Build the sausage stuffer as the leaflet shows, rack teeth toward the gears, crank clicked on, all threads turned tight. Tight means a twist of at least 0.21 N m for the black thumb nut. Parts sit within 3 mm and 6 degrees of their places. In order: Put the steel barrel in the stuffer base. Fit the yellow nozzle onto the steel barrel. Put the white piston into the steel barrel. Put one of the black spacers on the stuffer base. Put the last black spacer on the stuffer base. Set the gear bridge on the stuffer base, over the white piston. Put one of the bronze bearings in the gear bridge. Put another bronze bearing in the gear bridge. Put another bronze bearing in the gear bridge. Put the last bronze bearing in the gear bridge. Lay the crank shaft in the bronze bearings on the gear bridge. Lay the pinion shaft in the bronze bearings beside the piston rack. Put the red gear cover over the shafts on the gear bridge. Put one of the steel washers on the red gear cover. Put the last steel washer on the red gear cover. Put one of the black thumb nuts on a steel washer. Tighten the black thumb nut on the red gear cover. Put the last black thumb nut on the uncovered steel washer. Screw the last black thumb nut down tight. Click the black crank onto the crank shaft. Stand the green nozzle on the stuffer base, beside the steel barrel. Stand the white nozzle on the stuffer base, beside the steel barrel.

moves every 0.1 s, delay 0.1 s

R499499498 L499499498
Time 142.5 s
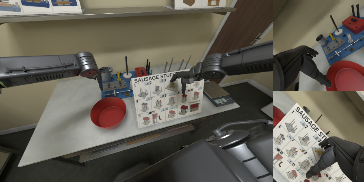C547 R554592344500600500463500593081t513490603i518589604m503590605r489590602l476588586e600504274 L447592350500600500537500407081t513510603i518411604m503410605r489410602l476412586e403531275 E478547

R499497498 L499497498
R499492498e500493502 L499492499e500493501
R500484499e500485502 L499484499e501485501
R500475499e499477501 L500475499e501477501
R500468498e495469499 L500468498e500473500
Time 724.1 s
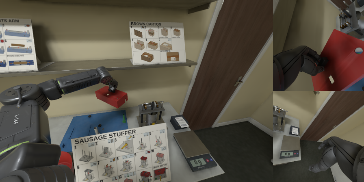C531 R613571291499600500550500587038t513505605i513574605m506536562r491534555l482533550e622548199 L453590401465590524445501416010t513473604i520450605m505450605r491464547l482465543e404551316 E530531

B533463534
B526471527
B517481518
B508491508
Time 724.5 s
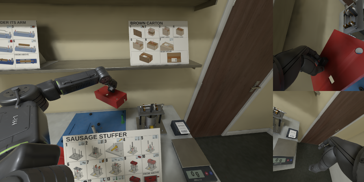C532 R611571290499600500550500587038t513505605i513574605m506536562r491534555l482533550e620548199 L452590400465590524446501416010t513473604i520450605m505450605r491464547l482465543e401551315 E530531

B505491506
B509482513
B517470523
B524460530
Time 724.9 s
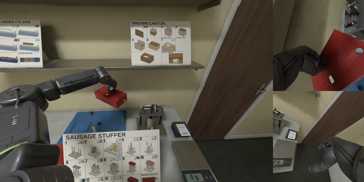C532 R612570290500600501550499587038t513505605i513574605m506536562r491534555l482533550e624548199 L453590400466591524446502416010t513473604i520450605m505450605r491464547l482465543e405551316 E530531

L512497500500500501500 B529452535
B530449538
B530449538
B527454535
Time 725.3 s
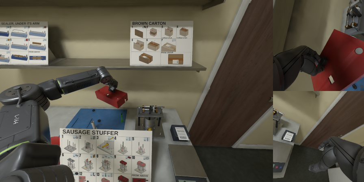C532 R612572291499600500550500586038t513505605i513574605m506536562r491534555l482533550e621548199 L453590401465590524445501416010t513473604i520450605m505450605r491464547l482465543e403551316 E530531

B523462530
B516472522
B509484512
B504492506
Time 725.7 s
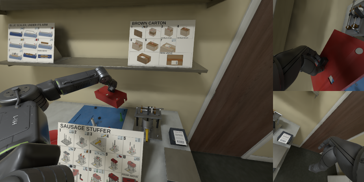C532 R611571290499600500550500587038t513505605i513574605m506536562r491534555l482533550e620548199 L452590401465591524446501416010t513473604i520450605m505450605r491464547l482465543e402551316 E530531

B504488508
B508474516
R504501498 B512461525
B516451532
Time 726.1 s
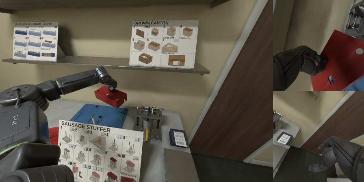C532 R612570290500600500550499587038t513505605i513574605m506536562r491534555l482533550e625548199 L453591401466591524446502416010t513473604i520450605m505450605r491464547l482465543e407551315 E530531

B518445536
B519443537
B518445535
B516451532
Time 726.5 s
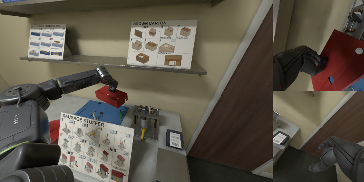C531 R612572291499600501550500587038t513505605i513574605m506536562r491534555l482533550e620548200 L453590401465590524445501416010t513473604i520450605m505450604r491464547l482465543e402551317 E530531

B513461526
L496499499 B509474518
B504488508
hold
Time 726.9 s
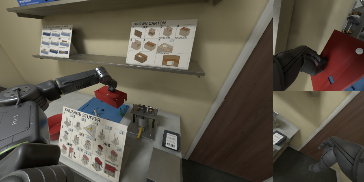C531 R611571291499600501550500587038t513505605i513574605m506536562r491534555l482533550e620548200 L452590401465590524446501416010t513473604i520450605m505450604r491464547l482465543e401551316 E530531

hold
hold
hold
hold
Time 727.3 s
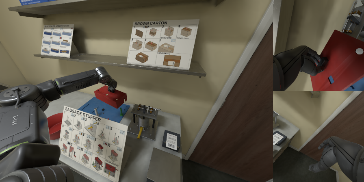C532 R612571290500600500550500587038t513505605i513574605m506536562r491534555l482533550e623548199 L453590401466591524446502416010t513473604i520450605m505450604r491464547l482465543e404551315 E530531

hold
hold
hold
hold
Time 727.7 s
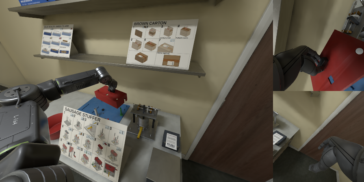C532 R612571291499600500550500587038t513505605i513574605m506536562r491534555l482533550e621548200 L452590401465591524446501416010t513473604i520450605m505450604r491464547l482465543e403551316 E530531

L512501501500499500500
L527504503500498500500
L545508506500497501500
L557511508499496501500
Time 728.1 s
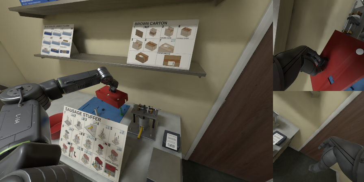C532 R612571291500600500550500587038t513505605i513574605m506536562r491534555l482533550e622548200 L456591401465591524446501416010t513473604i520450605m505450604r491464547l482465543e406550318 E530531

L564512510499496501500
L566513510499496501500
L567513510500496501500e565493528
L567514510500496501500e568497524
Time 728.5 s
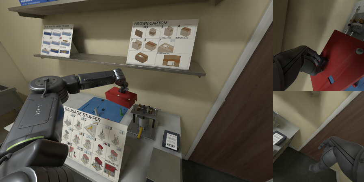C532 R612571291499600500550500587038t513505605i513574605m506536562r491534555l482533550e621548199 L474595405463591521450499413010t513473604i520450605m505450604r491464547l482465543e420547327 E530531

L567514510500496500500e572501521
L567513510500496500500e574506516
L567513510500496500500e577511511
L566513509500496501500e580516505
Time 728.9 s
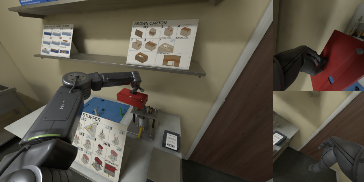C532 R612571290500600500550500586038t513505605i513574605m506536562r491534555l482533550e621548199 L495600409461590518454498411010t513473604i520450605m505450604r491464547l482465543e442547334 E530531

L558512508500496501500e575518499
L548509506
L531505503501498500500
hold
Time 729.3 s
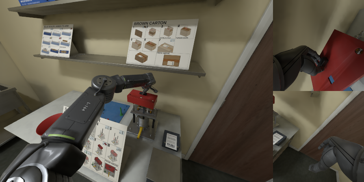C532 R611571290499600500550500587038t513505605i513574605m506536562r491534555l482533550e621548199 L514605412459590515459497409010t513473604i520450605m505450604r491464547l482465543e465552335 E530531

Lt501475489m500511495
hold
hold
hold
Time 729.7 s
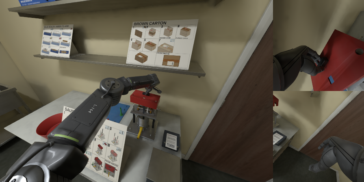C532 R611571290499600501550500587038t513505605i513574605m506536562r491534555l482533550e621548199 L519606413459590516459498409010t513473604i520450605m506450605r491464547l482465543e471554334 E530531

hold
hold
L498498498
L497498498
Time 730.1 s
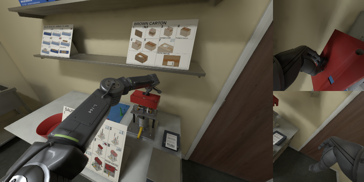C532 R612571290499600500550500587038t513505605i513574605m506536562r491534555l482533550e621548199 L519606413459590516459498409010t513473604i520450605m506450605r491464547l482465543e471554334 E530531

hold
hold
hold
hold
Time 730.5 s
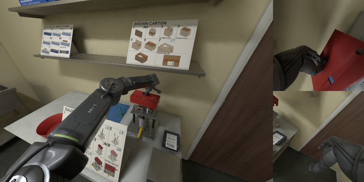C532 R612571290499600500550500587038t513505605i513574605m506536562r491534555l482533550e621548199 L518606413459590516459498409010t513473604i520450605m506450605r491464547l482465543e470554334 E530531

hold
hold
hold
hold
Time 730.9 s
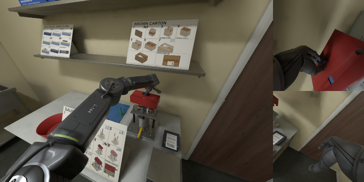C532 R612571290499600500550500587038t513505605i513574605m506536562r491534555l482533550e621548199 L518606413459590516459498409010t513473604i520450605m506450605r491464547l482465543e470554334 E530531

hold
L499500499500495500500
L500504499500491499500
L500514499500491499500
L500523499
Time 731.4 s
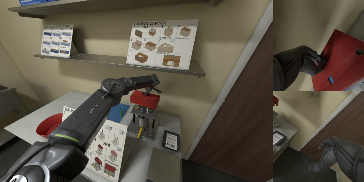C532 R612571290499600500550500587038t513505605i513574605m506536562r491534555l482533550e621548199 L518607413459590514463498407010t513473604i520450605m506450605r491464547l482465543e472554334 E530531

L499531498
L499533498
L498531498
L498526498
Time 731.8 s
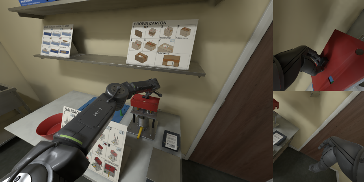C532 R611571290499600500550500587038t513505605i513574605m506536562r491534555l482533550e621548199 L519616413459590512468498405010t513473604i520450605m506450605r491464547l482465543e475560333 E530531

L499516497
hold
L499501498
L498499498t502475489
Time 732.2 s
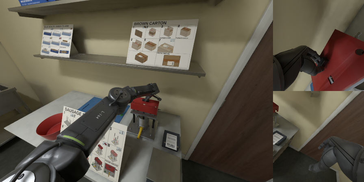C532 R611571290499600500550500587038t513505605i513574605m506536562r491534555l482533550e621548199 L519623413459590512468498405010t513473604i520450605m506450605r491464547l482465543e477564333 E530531

hold
hold
hold
hold
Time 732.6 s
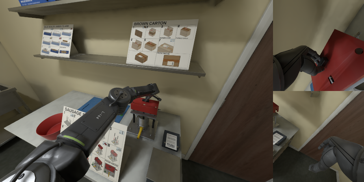C532 R612571290499600501550500587038t513505605i513574605m506536562r491534555l482533550e621548199 L519623413459590512468498405010t513473604i520450605m506450605r491464547l482465543e477565333 E530531

L498498497
hold
hold
L498497497
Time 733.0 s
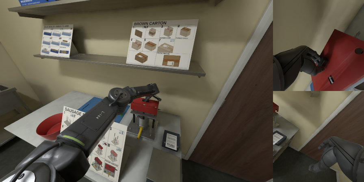C532 R612571290499600500550500587038t513505605i513574605m506536562r491534555l482533550e621548199 L519623413459590512468498405010t513473604i520450605m506450605r491464547l482465543e477564333 E530531

hold
hold
hold
hold
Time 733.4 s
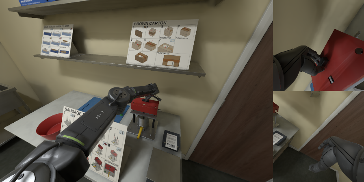C532 R612571290499600500550500587038t513505605i513574605m506536562r491534555l482533550e621548199 L518623413459590512468498405010t513473604i520450605m506450605r491464547l482465543e476564333 E530531

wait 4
L498499498
L499500499
L499502499500501500500
L499503498
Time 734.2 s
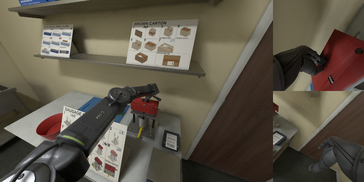C532 R612571290499600500550500587038t513505605i513574605m506536562r491534555l482533550e621548199 L518623413459590512468498405010t513473604i520450605m506450605r491464547l482465543e477564333 E530531

L499504498
L498504498
L499505498
L498505498
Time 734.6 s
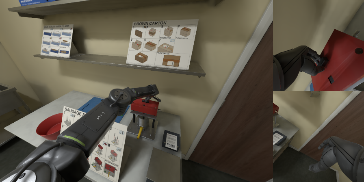C532 R612571290499600500550500587038t513505605i513574605m506536562r491534555l482533550e621548199 L519625413459590512467498406010t513473604i520450605m506450605r491464547l482465543e477566332 E530531

L498505498
L498505497
L498505497
L499505497
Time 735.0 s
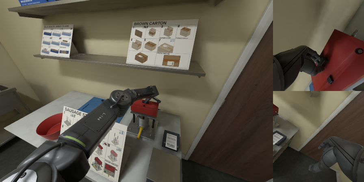C532 R612571290499600500550500587038t513505605i513574605m506536562r491534555l482533550e621548199 L519628413459590513467498406010t513473604i520450605m506450605r491464547l482465543e478567332 E530531

L499505498
L499505498
L499505498
L498505497
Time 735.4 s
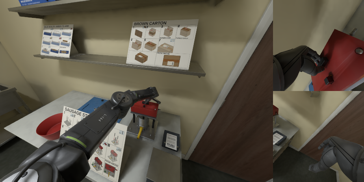C532 R612571290499600500550500587038t513505605i513574605m506536562r491534555l482533550e621548199 L519630413459590512467498406010t513473604i520450605m506450605r491464547l482465543e479569332 E530531

L498505497
L498504498
L498502498
L498498497
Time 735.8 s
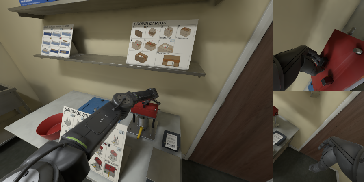C532 R612571290499600501550500587038t513505605i513574605m506536562r491534555l482533550e621548199 L519632413459590513467498406010t513473604i520450605m506450605r491464547l482465543e480570331 E530531

hold
L498498498
hold
hold
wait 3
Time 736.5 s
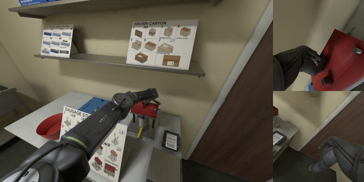C532 R612571290499600501550500587038t513505605i513574605m506536562r491534555l482533550e621548199 L519632413459590513467498406011t513473604i520450605m506450605r491464547l482465543e480570331 E530531

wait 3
L498499498t502479492i498509497m499510495
Lt501491497i499504499m499505498
Lt500501500i500499500m500499500
Lm500499500
Lt500501500i500498500m500498500
Lt500501500i500498500m500498500
Lt500504500i500495500m500495500
Lt500508500i500492500m500492500r500501504l500501501
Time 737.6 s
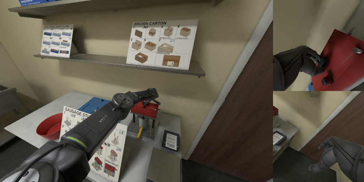C532 R612571290499600501550500587038t513505605i513574605m506536562r491534555l482533550e621548199 L519632413459590512467498406016t513476604i520447606m506447605r491464547l482465543e480571331 E530531

Lt500506500r500501503l500502504
Lr500502506l500501503
Li500498500l500500504
Lr500501504l501501503
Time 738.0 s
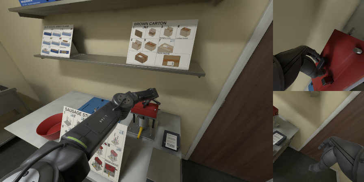C532 R612571290499600501550500587038t513505605i513574605m506536562r491534555l482533550e621548199 L519632413459590512467498406030t513482604i520440606m506440605r491466552l481466546e480571331 E530531

Li500499500l501501503
Ll501501502
hold
Ll500500501
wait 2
L498488498
L498477498
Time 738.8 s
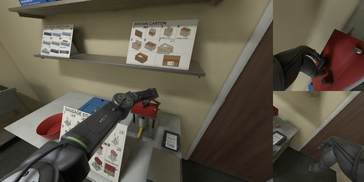C532 R612571290499600501550500587038t513505605i513574605m506536562r491534555l482533550e621548199 L519632413459590512467498406031t513483604i520439605m506439605r491467555l482467550e480571331 E530531

L498468498
L498468498
L498476498
L499486498
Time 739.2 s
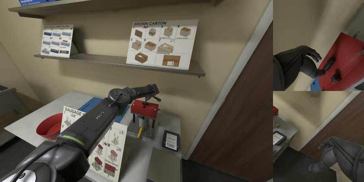C532 R612571290499600501550500587038t513505605i513574605m506536562r491534555l482533550e621548199 L519623413459590513467498406031t513483604i520439605m506439605r491467555l482467550e477566333 E530531

hold
hold
hold
hold
Li500499500
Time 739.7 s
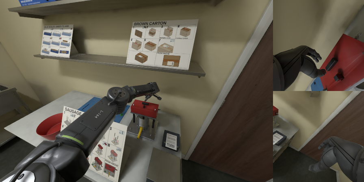C532 R612571290499600500550500587038t513505605i513574605m506536562r491534555l482533550e621548199 L519621413459590512467498406031t513483604i520439605m506439605r491467555l482467550e476564333 E530531

Lt499506501i499492501m499507497
Lt499516501i496482501m498521481
Lt500524500i495476499m499522468
Lt500522498i496481497m499513467
Lm501504477
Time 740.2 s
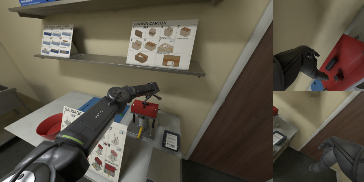C532 R612571290499600501550500587038t513505605i513574605m506536562r491534555l482533550e621548199 L519621413459590512467498406049t512501605i516417606m504462580r491467555l482467550e476564333 E530531

Li497497499
Lm501501495
hold
Lm500500499
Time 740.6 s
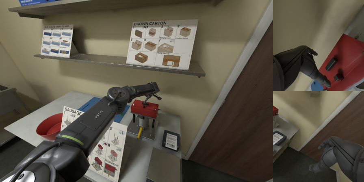C532 R612571290499600501550500587038t513505605i513574605m506536562r491534555l482533550e621548199 L519621413459590512467498406060t512511603i513412604m506463563r491467555l482467550e476564333 E530531

L496498495500502498500t500492500i500505501
L491497489498504496500t500488497i500510498
L485496481496508493500t500485490i500515490
Re500499502 L479494473494511490500t500487487i500513486e440483509
L476494467493513488500t501489490i501510490
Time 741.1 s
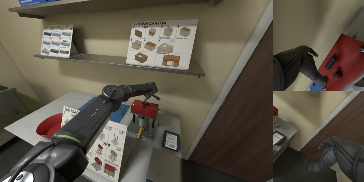C532 R611572290499600501550500587038t513505605i513574605m506536562r491534555l482533550e621548199 L517620411462592513463498407042t512498600i513424602m505463562r491467555l482467550e468561335 E530531

L474493464492514487500t501489495i501510496
L475493462492515486500t501490498i501510499
L475492462491515486500t500497499i500504499
L475492463491515486500t500501500i500501500
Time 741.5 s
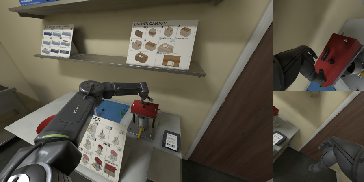C532 R612571290499600501550500587038t513505605i513574605m506536562r491534555l482533550e621548199 L510619401477597511449497414021t514484591i514438592m505463562r491467555l482467550e446557336 E530531

L475492464491515486500t500500501i500502500
L477493466492514487500t500499500
L480494470493512489500t500496500
L485496478495509492500t501495499i501505499m500500499l500500499
